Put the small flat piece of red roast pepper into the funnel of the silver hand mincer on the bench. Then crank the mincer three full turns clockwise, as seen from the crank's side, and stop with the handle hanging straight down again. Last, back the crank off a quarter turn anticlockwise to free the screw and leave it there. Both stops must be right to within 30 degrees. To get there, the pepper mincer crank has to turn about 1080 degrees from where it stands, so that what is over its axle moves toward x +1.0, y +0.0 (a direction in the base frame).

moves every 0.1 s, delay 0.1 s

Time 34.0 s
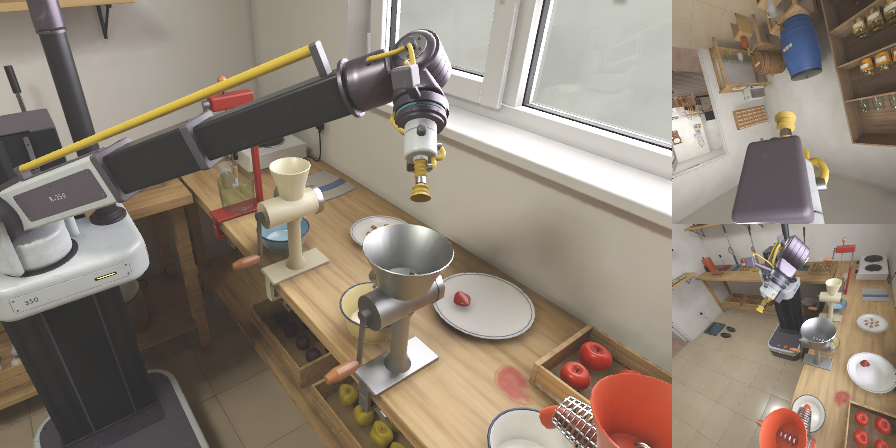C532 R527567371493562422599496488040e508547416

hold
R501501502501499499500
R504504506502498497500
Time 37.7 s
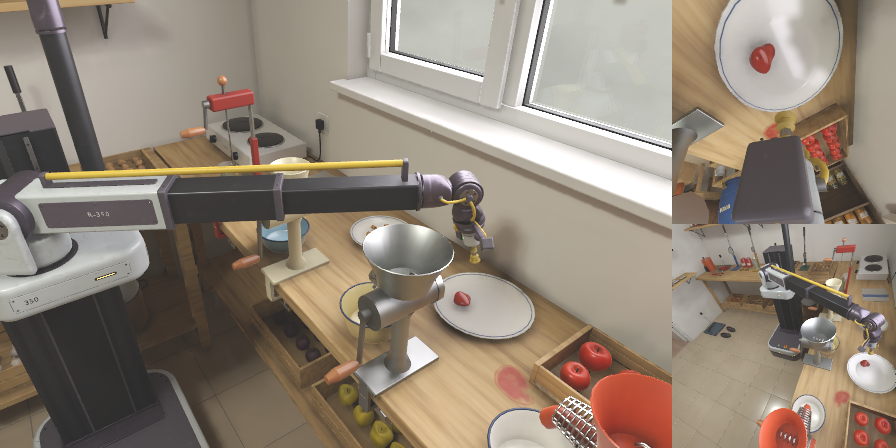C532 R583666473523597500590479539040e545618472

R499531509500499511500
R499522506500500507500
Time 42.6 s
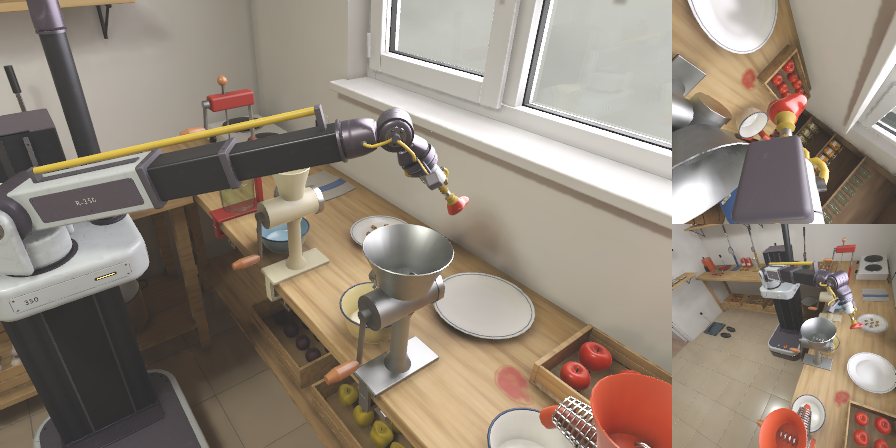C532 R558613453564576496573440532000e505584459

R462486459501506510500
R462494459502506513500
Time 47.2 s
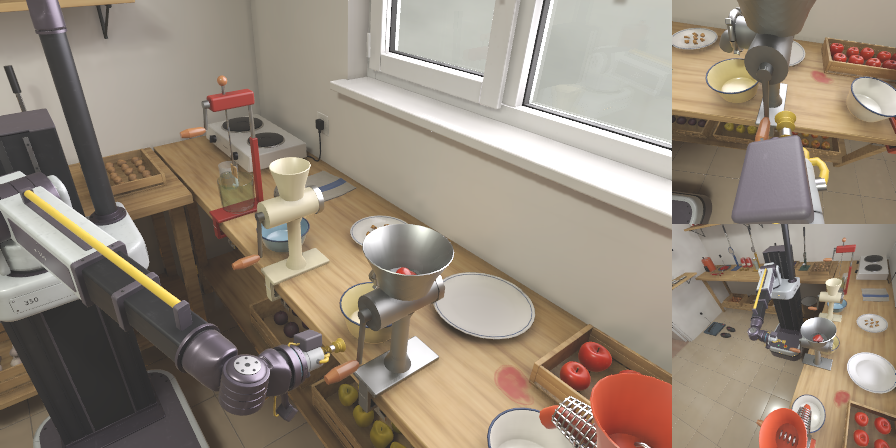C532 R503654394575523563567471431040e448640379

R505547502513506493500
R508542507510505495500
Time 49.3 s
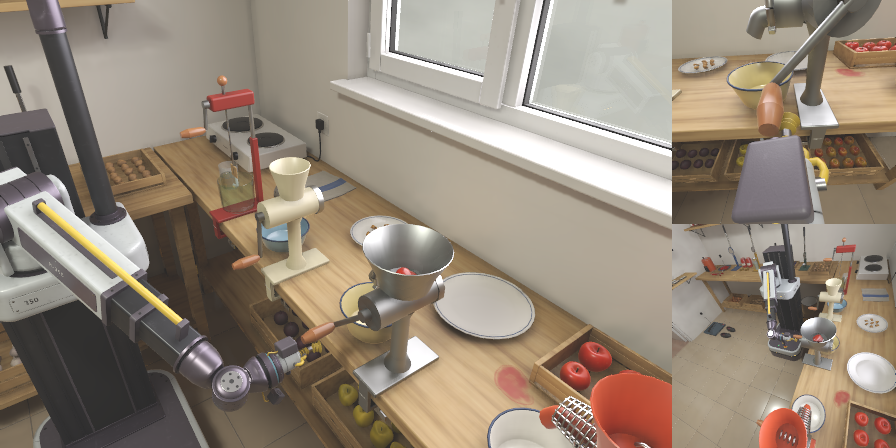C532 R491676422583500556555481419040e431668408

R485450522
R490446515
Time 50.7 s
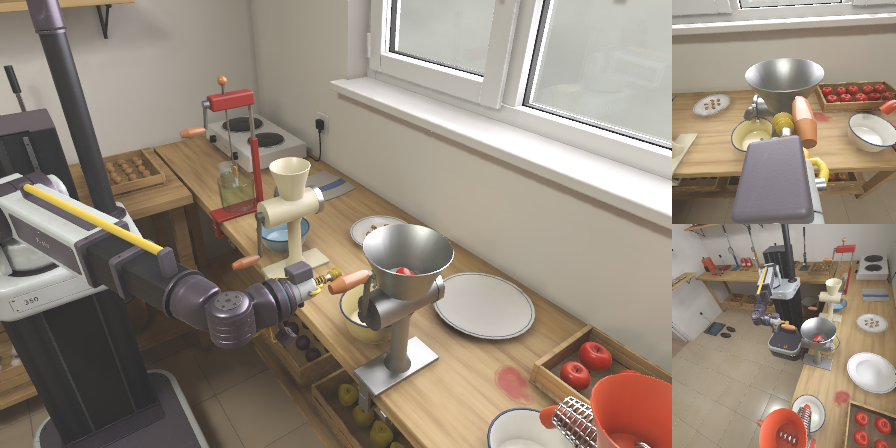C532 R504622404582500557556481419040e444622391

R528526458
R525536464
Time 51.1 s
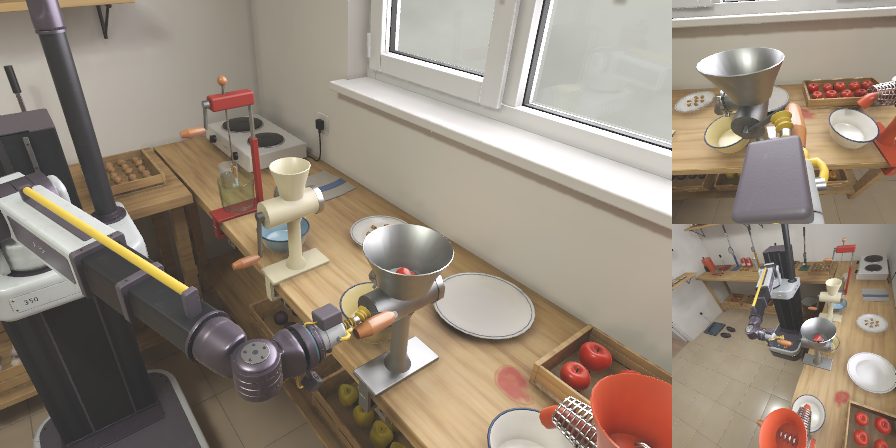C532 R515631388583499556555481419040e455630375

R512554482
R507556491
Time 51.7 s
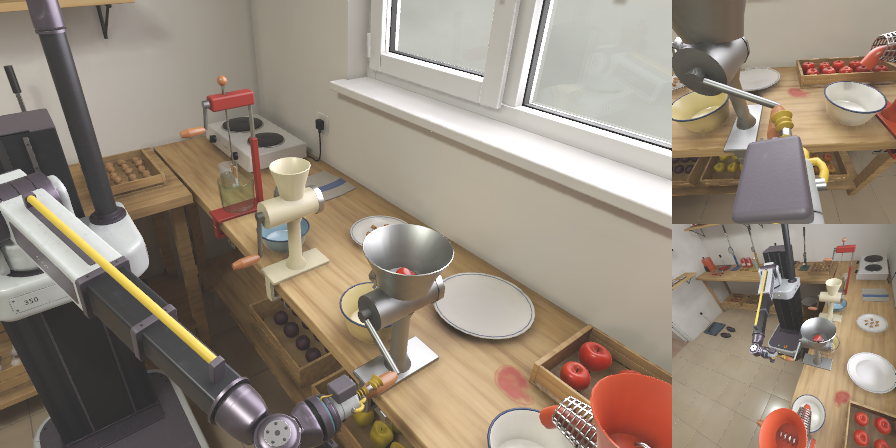C532 R519662382583499556555481419040e460658369

R481544530
R478533533
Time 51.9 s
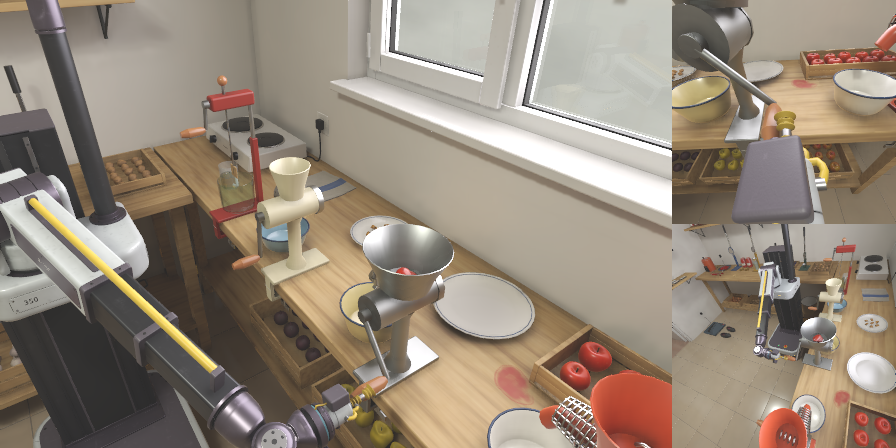C532 R516672386583499556555481419040e457666374

R477522533
R482513528
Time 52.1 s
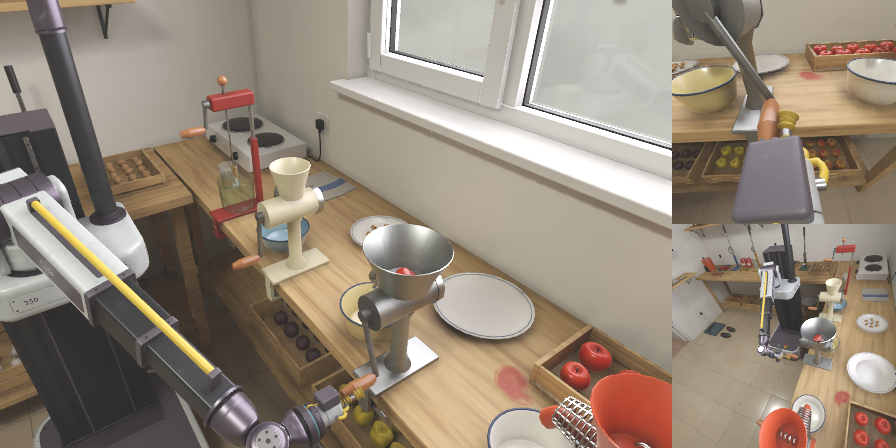C532 R512679392583499556555481419040e453672379

R486507522
R492504513
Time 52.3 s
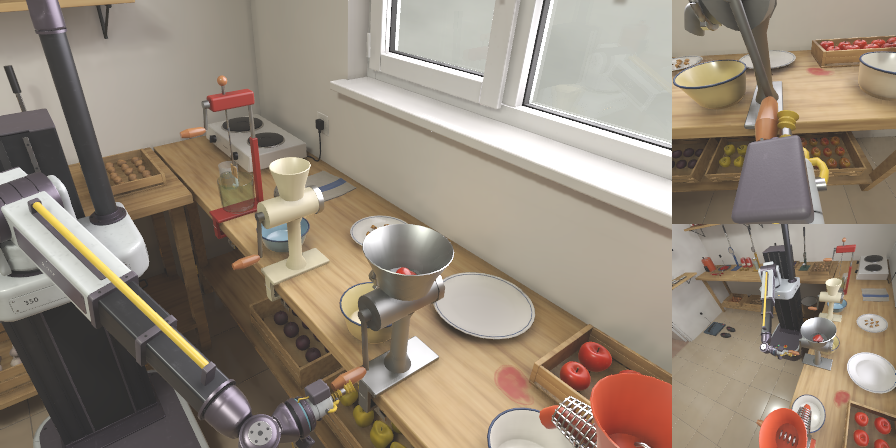C532 R508681398583499556555481419040e449674385

hold
hold
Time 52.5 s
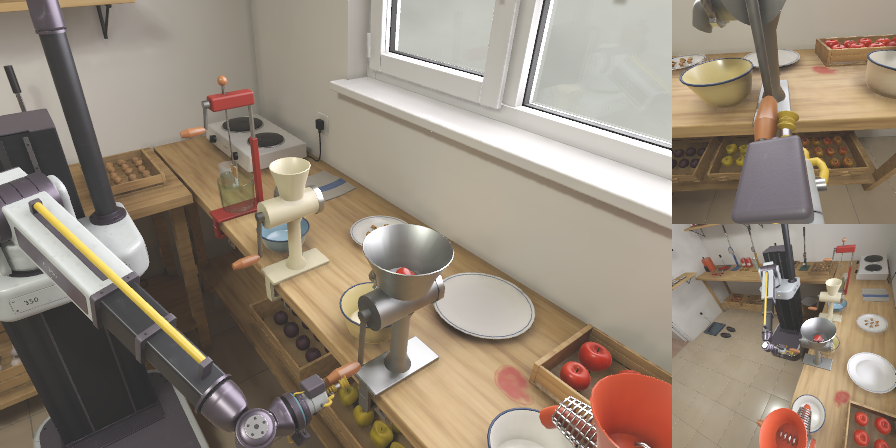C532 R506682401583500556555481419040e447674387

hold
R499500500
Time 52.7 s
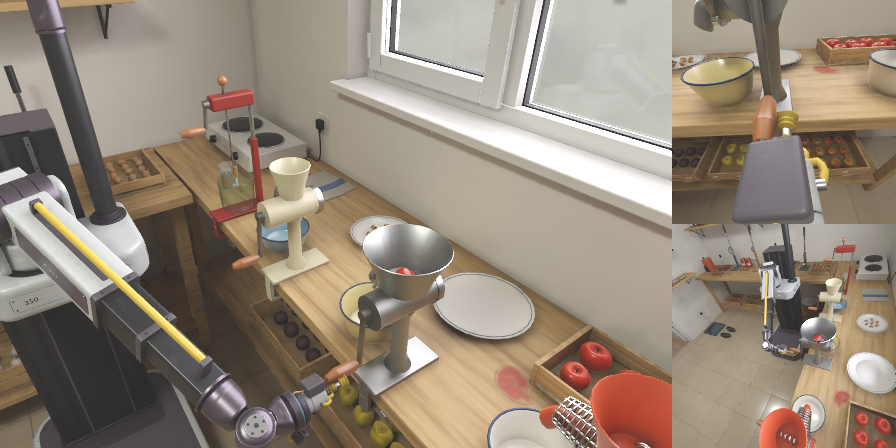C532 R506682401583500556555481419040e447674388

hold
hold
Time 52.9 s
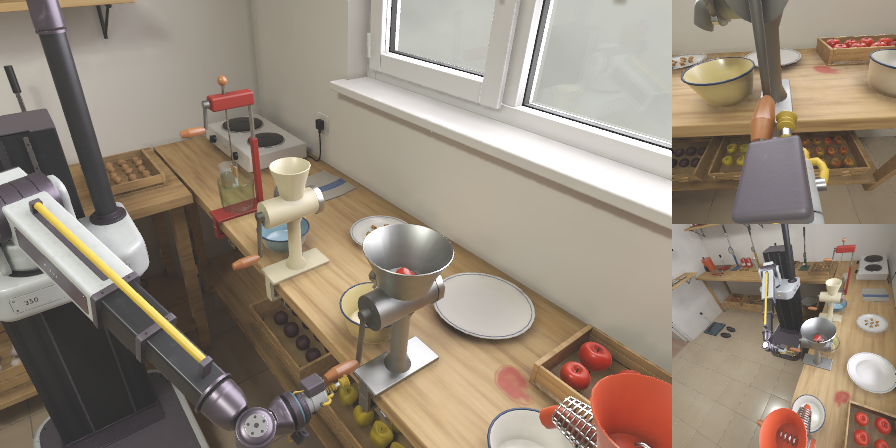C532 R506682401583500556555481419040e447674388

R499500500
hold
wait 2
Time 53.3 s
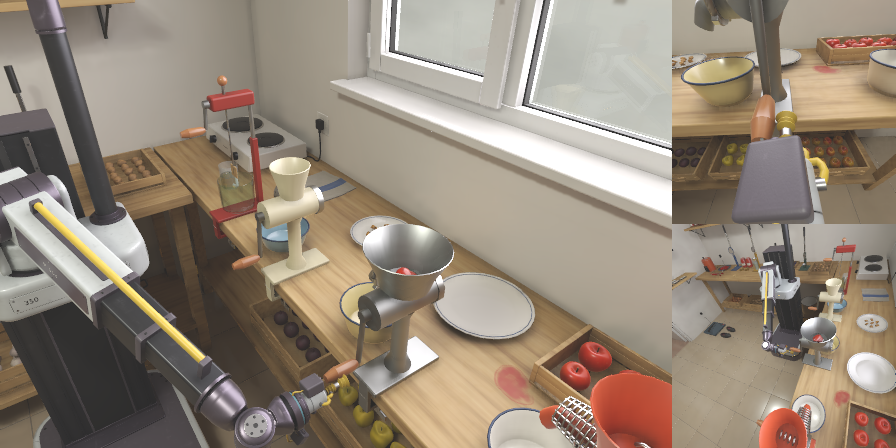C532 R506682401583500556555481419040e447674388

R495501506
R490502514
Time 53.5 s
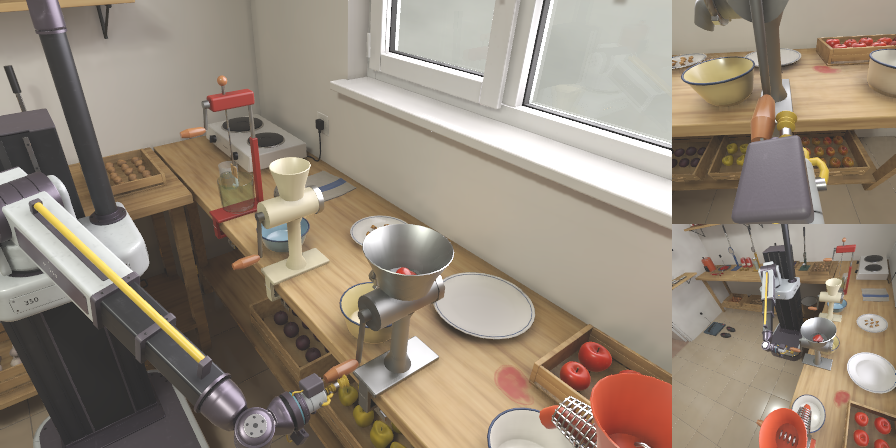C532 R505682401583500556555481419040e446674388

R484501524
R479499532
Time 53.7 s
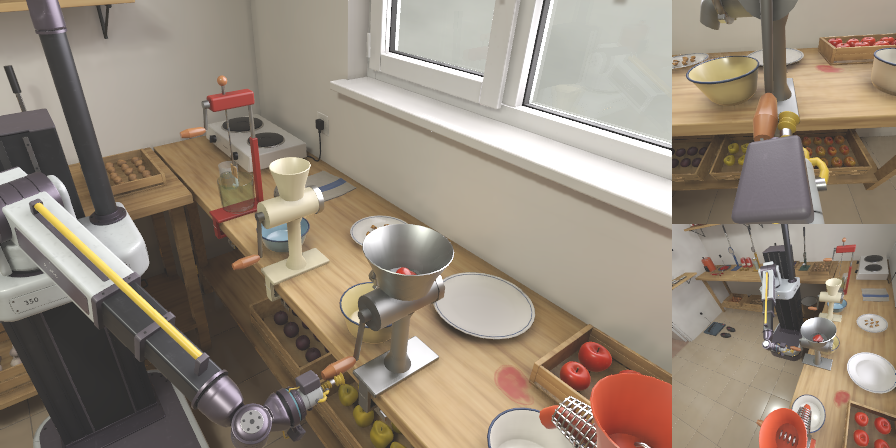C532 R503683404583500556555481419040e445674390

R473492540
R471484544
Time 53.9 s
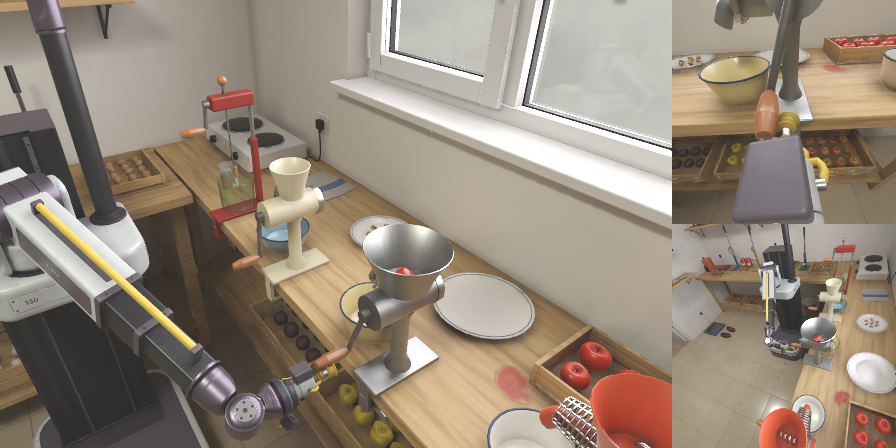C532 R499682411583500556555481419040e441674395

R472474542
R474464538
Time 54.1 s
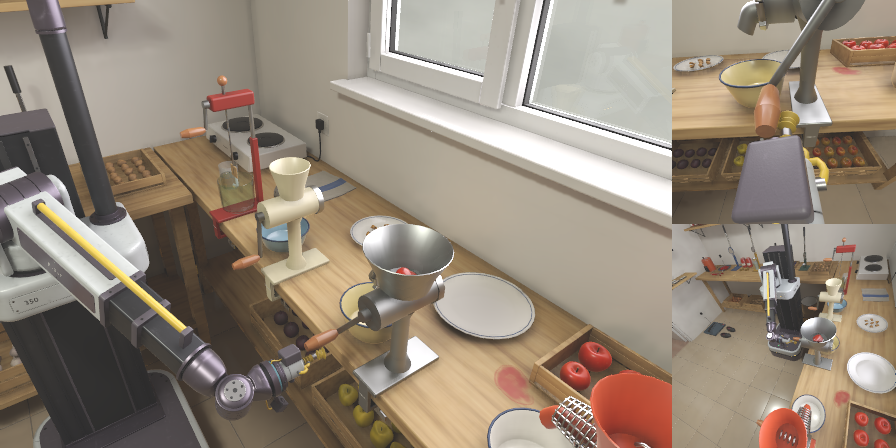C532 R493679419583500556555481419040e435671403

R478455531
R483450524
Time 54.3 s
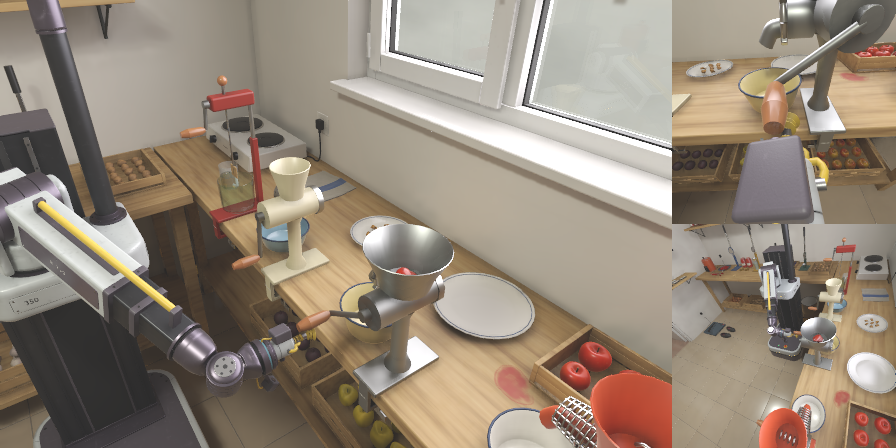C532 R488671426583500556555481419040e429665410

R489446516
R494443509
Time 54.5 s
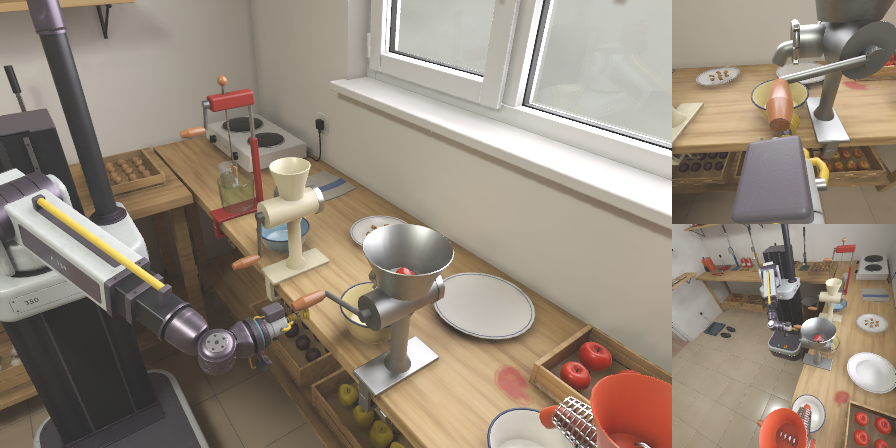C532 R486661430583500556555481419040e426656414

R500443500
R505444491
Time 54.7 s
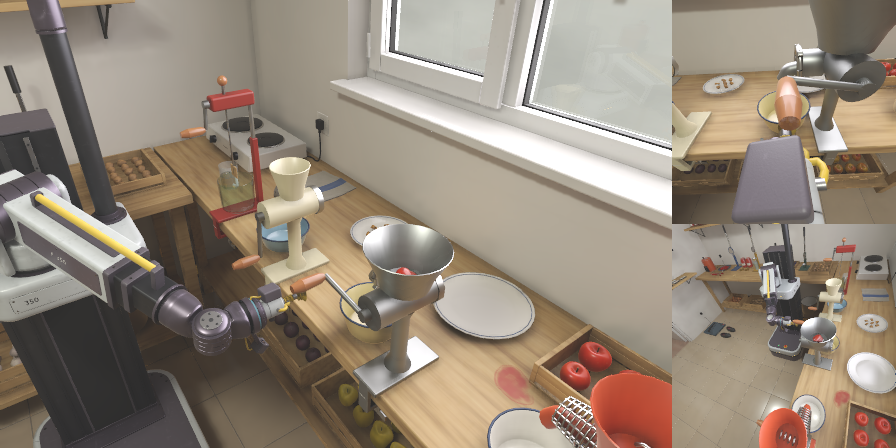C532 R485650431583501556555481419040e424647416

R512448481
R517452474
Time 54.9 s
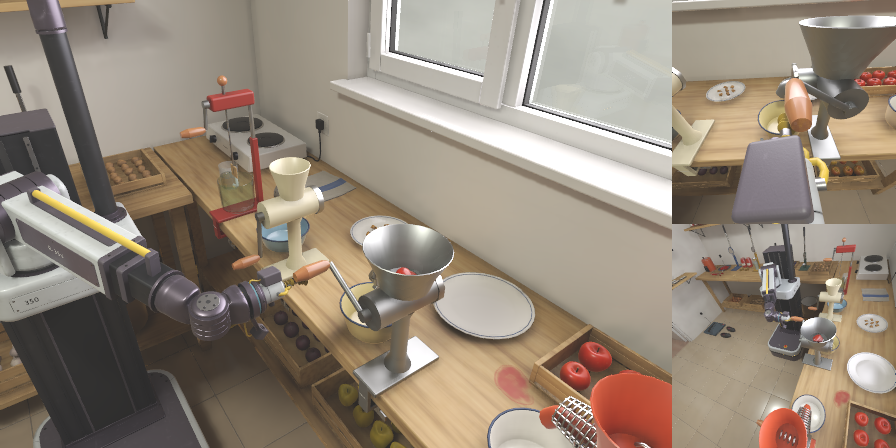C532 R487639428583500556555481419040e425638415

R522460468
R527468461
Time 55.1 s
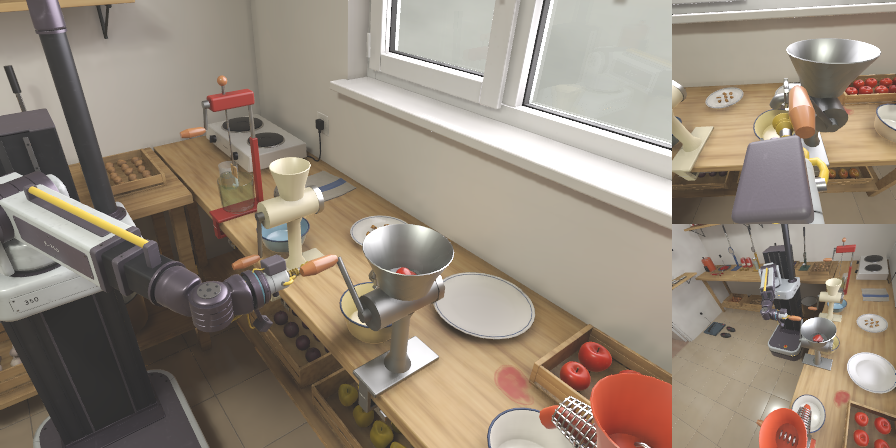C532 R490630423583500556555481419040e428630410

R530477456
R531486454
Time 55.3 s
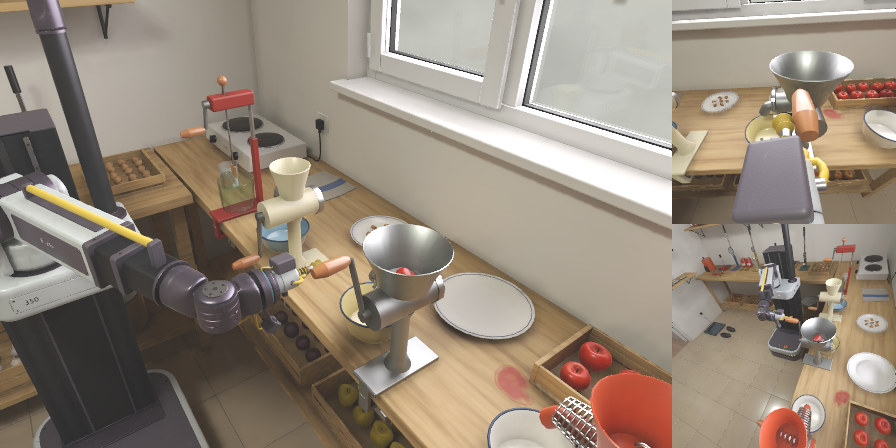C532 R496624415582500557556481419040e434625403

R532498452
R533509453
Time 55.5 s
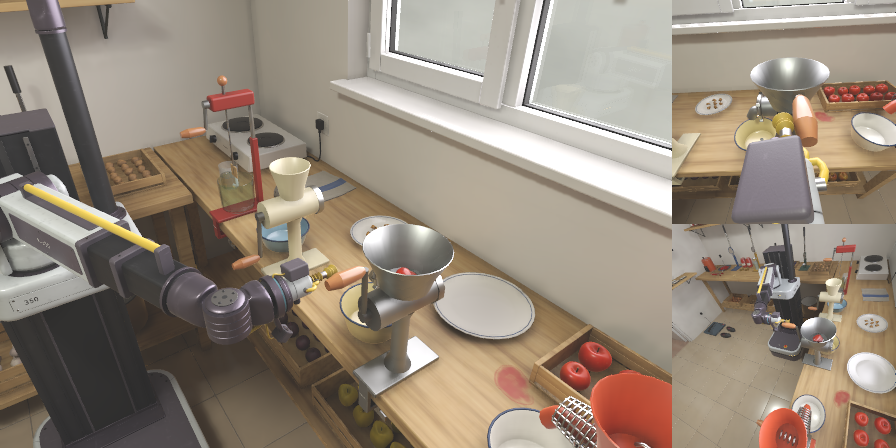C532 R502621406582500557556481419040e440622395

R531519455
R529528457
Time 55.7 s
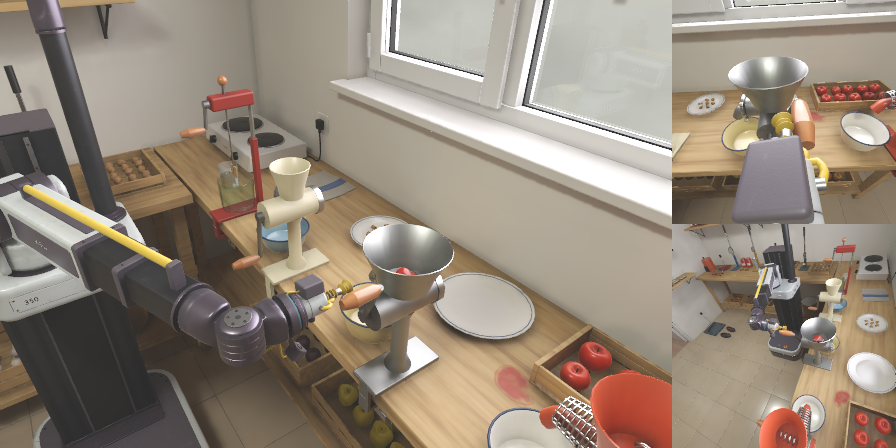C532 R508624397582500557556481419040e447623386

R526538462
R522546469
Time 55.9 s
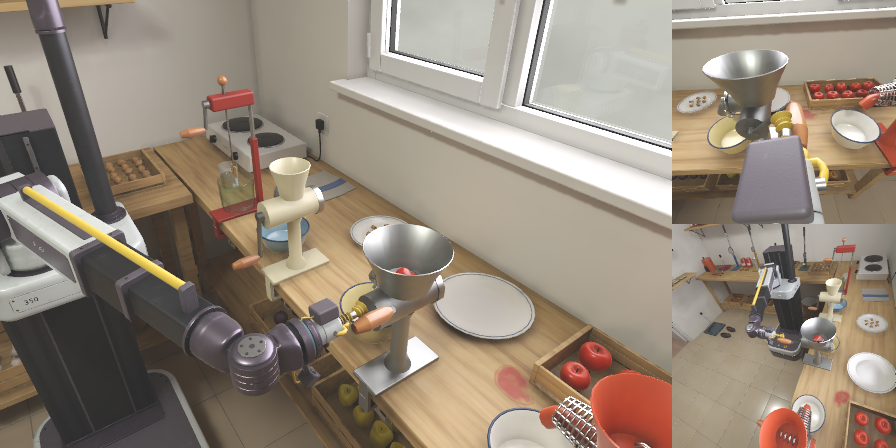C532 R514629389582499557555481419040e453628378

R516552477
R511556484
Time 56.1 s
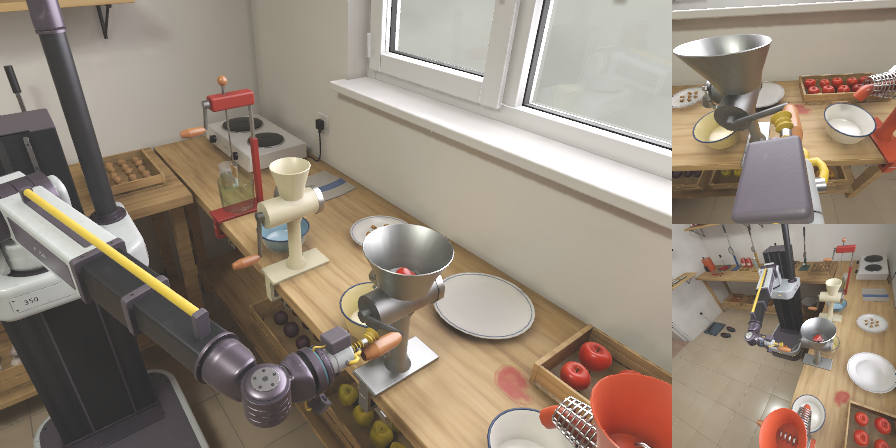C532 R518639383582499557556481419040e458635372

R506557492
R501559500
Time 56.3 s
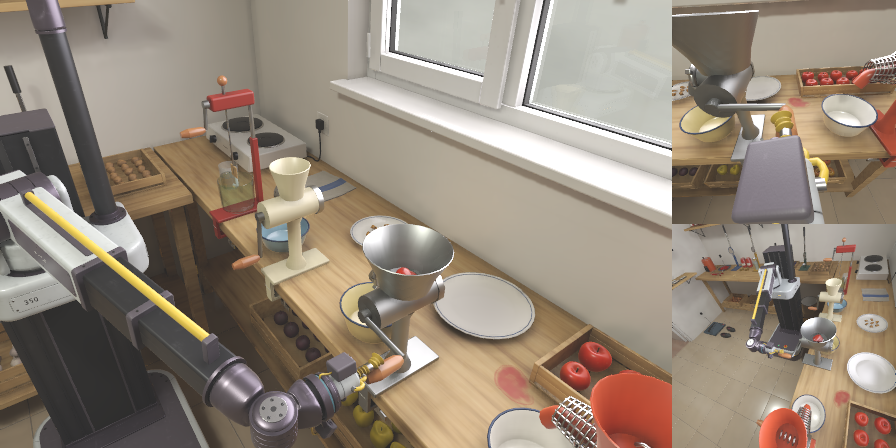C532 R519650381582499557555481419040e460644369

R494557510
R488553519
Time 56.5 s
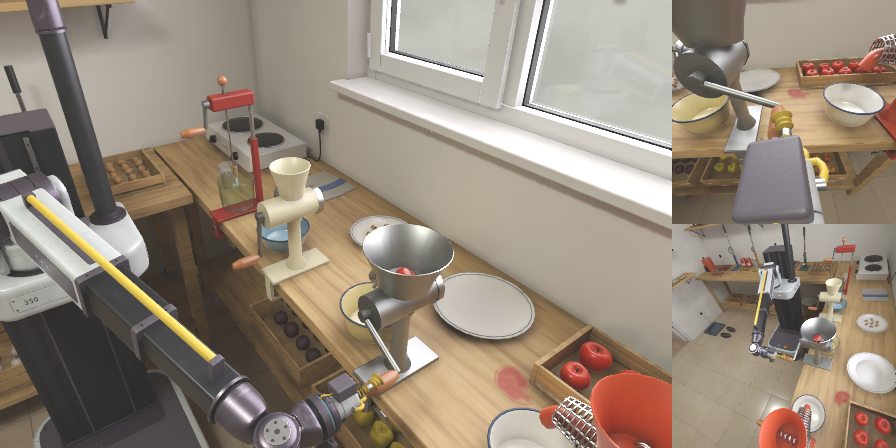C532 R519661381583499556555481419040e460654368

R483548527
R479543532
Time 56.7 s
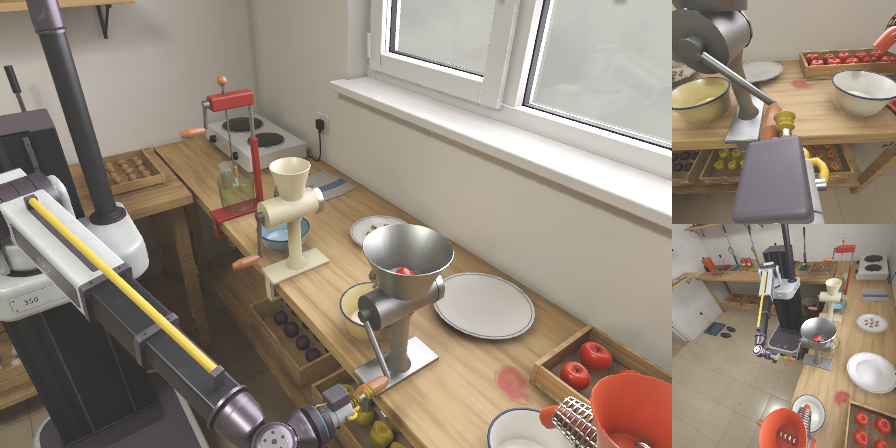C532 R516671385583499556555481419040e458663372

R474533539
R470525544
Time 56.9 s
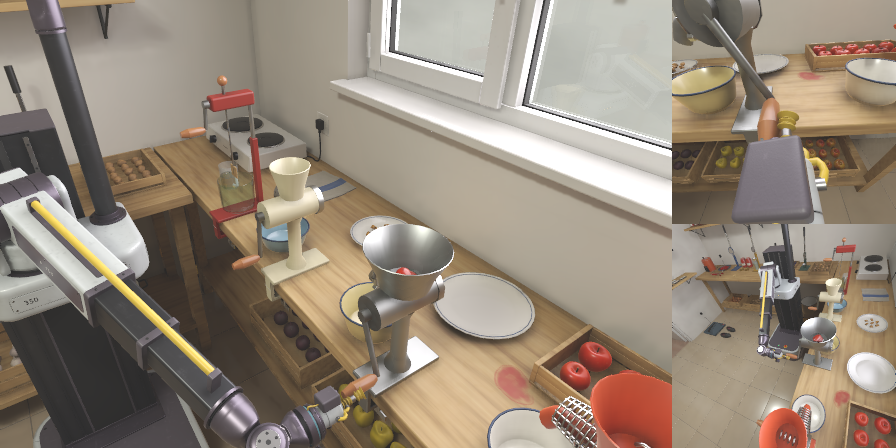C532 R512679392583499556555481419040e454670377

R469514546
R468505548
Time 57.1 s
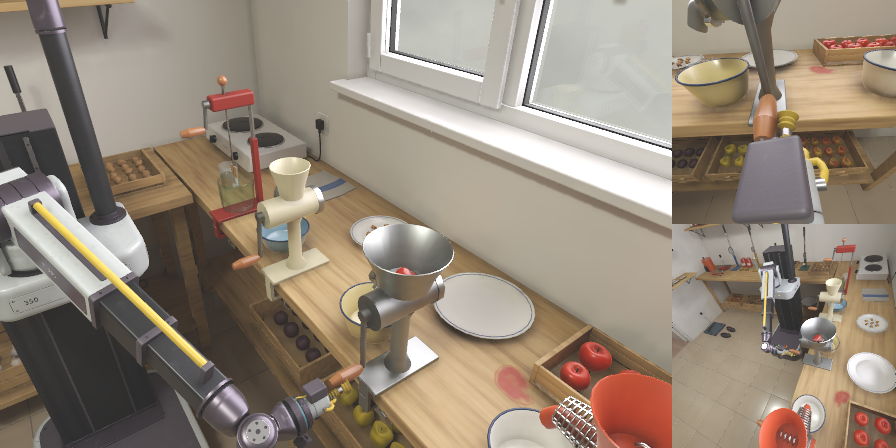C532 R506683401583499556555481419040e448674385

R468494548
R468483547
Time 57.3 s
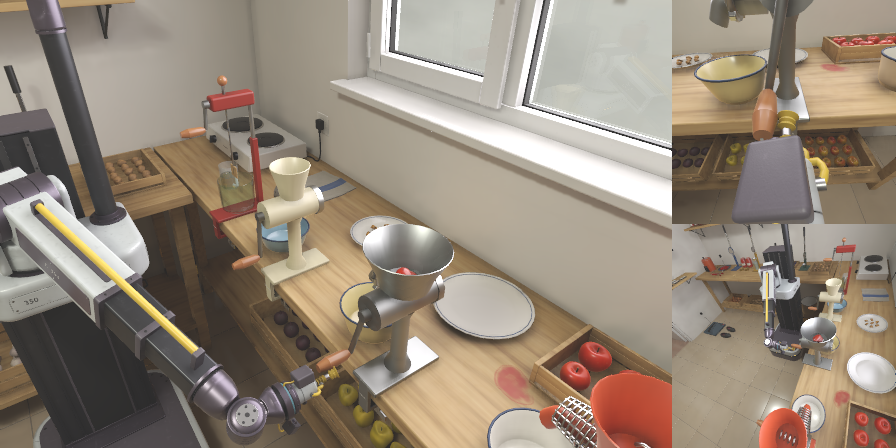C532 R500683410583500556555481418040e442675394

R470473543
R473464539
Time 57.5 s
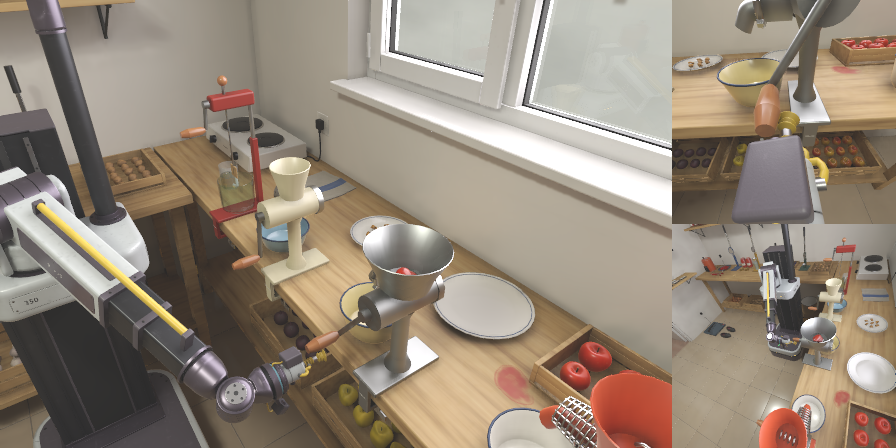C532 R493679418583500556555481419040e435672402

R479456532
R483450526
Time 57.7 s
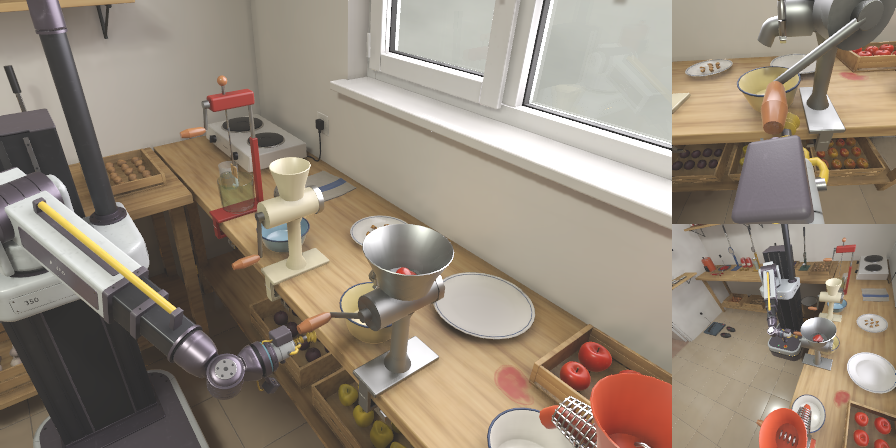C532 R489672425583500556555481419040e430666409

R488446518
R492443511
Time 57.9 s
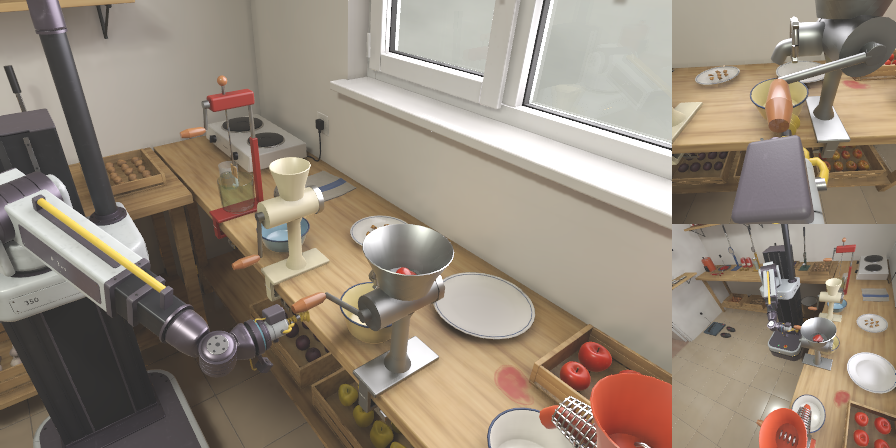C532 R486662430583500556555481419040e426657414

R499443501
R505443492
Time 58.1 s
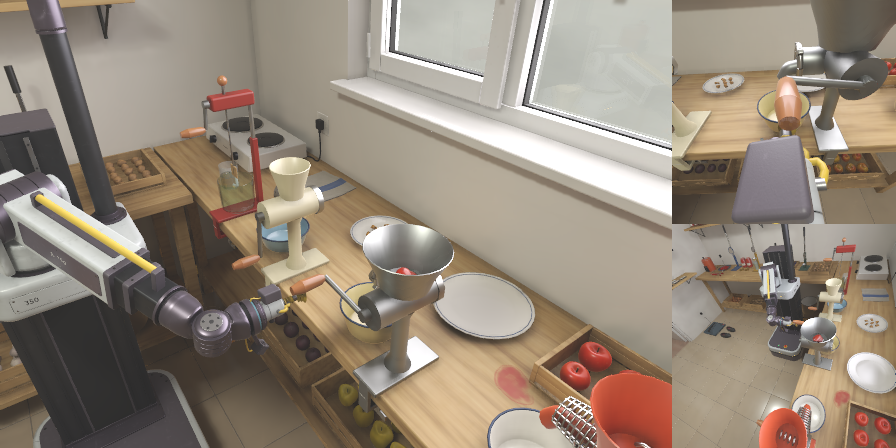C532 R485651431583501556555481419040e424648416

R511447482
R516451476
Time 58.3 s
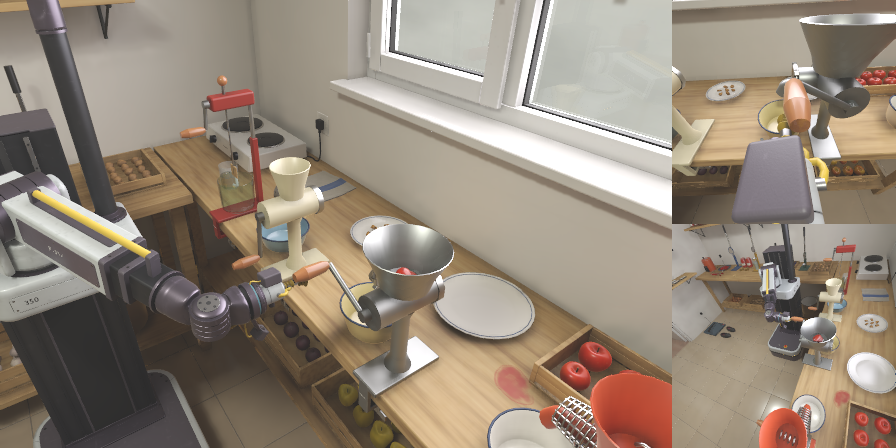C532 R487639429583500556555481419040e425639415

R521459469
R525468462
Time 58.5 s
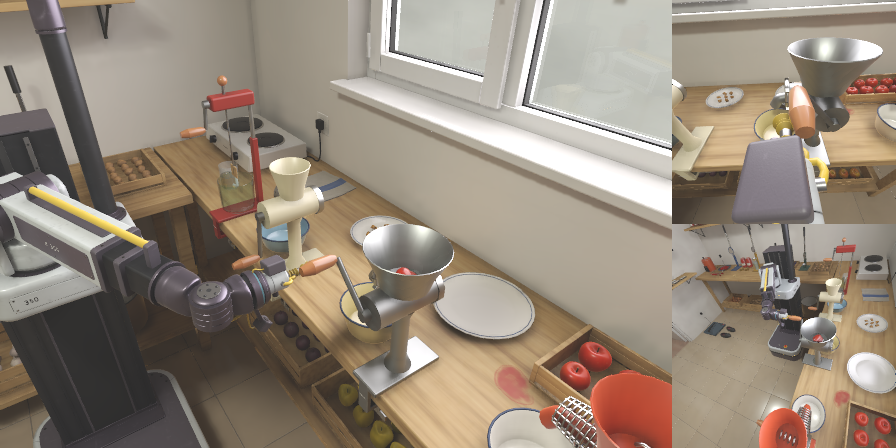C532 R490630424583500557556481419040e428630411

R529476457
R531485455
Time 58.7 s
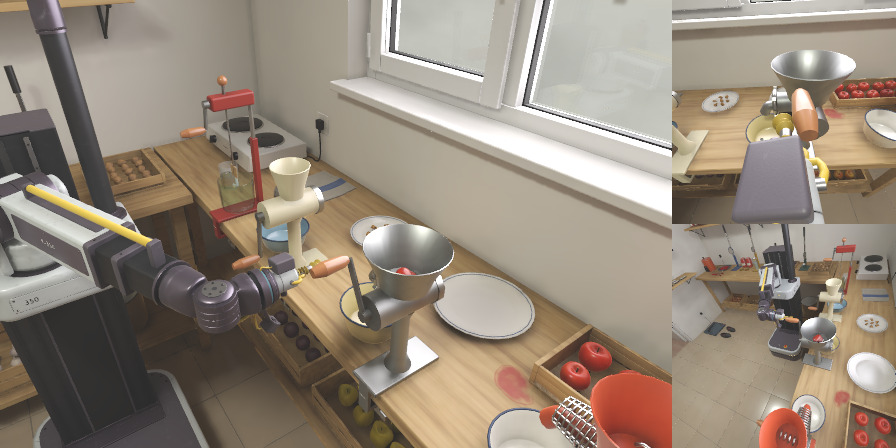C532 R495624416582500557556481419040e433625404

R532496453
R533507452
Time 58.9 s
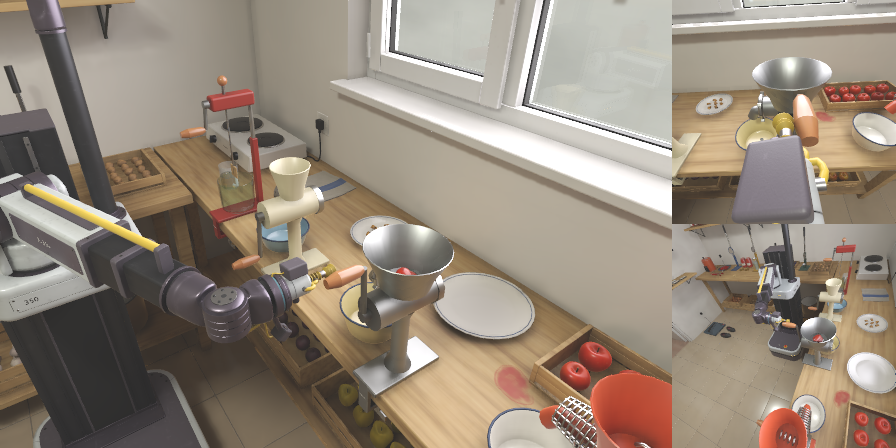C532 R502622407582500557556481419040e440622396

R532518454
R529526457
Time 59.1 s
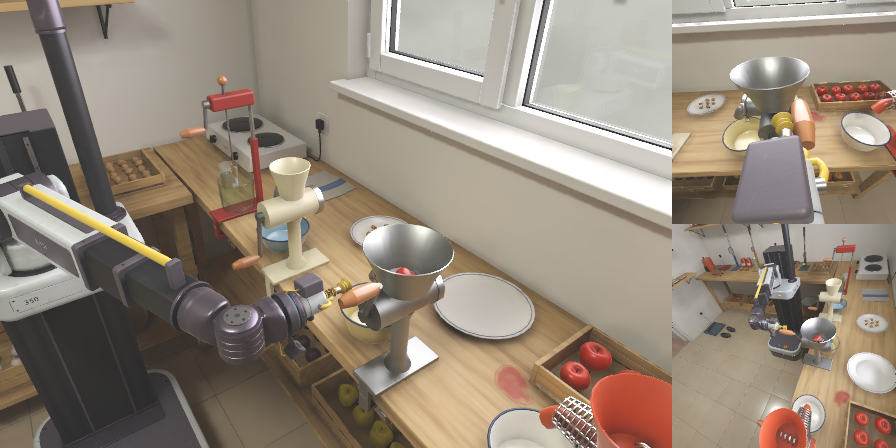C532 R508624398582500557556481419040e447623387

R525536462
R522543468
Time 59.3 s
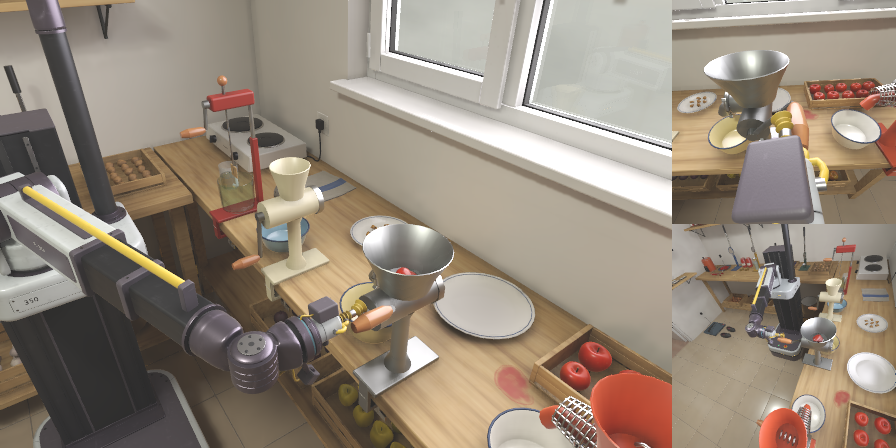C532 R514629389583499556555481419040e453627379

R517551476
R512555482
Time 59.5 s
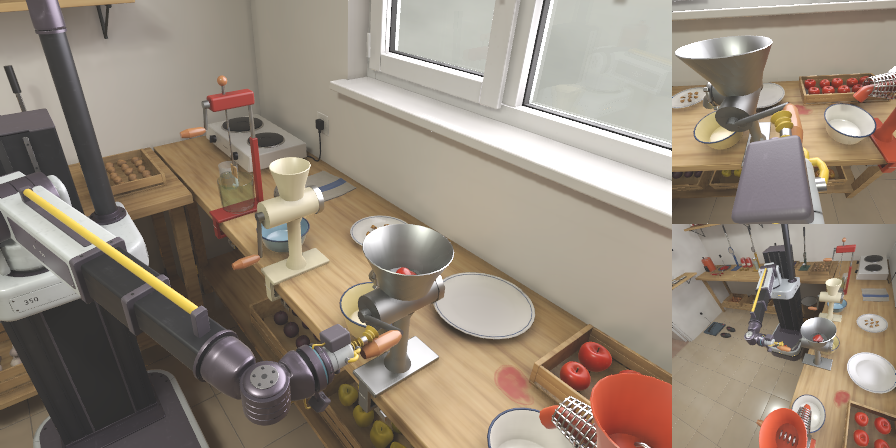C532 R517638383582500557555481419040e457634372

R506558491
R501558499
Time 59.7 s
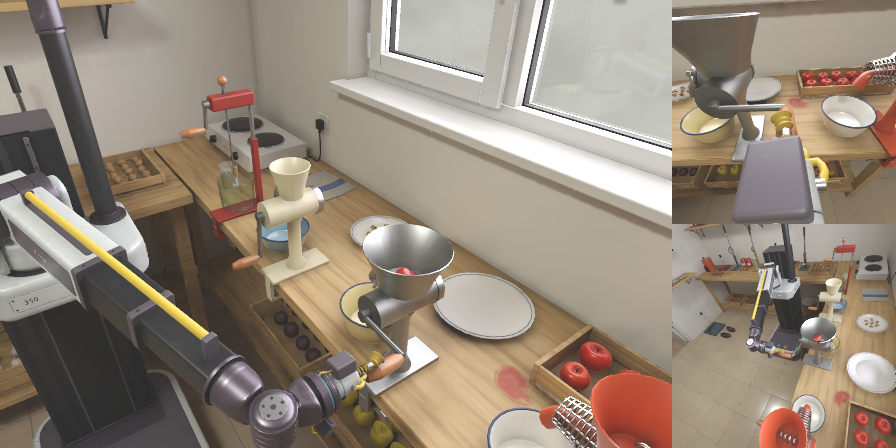C532 R519649380583499556555481419040e460644369

R495557509
R489554518
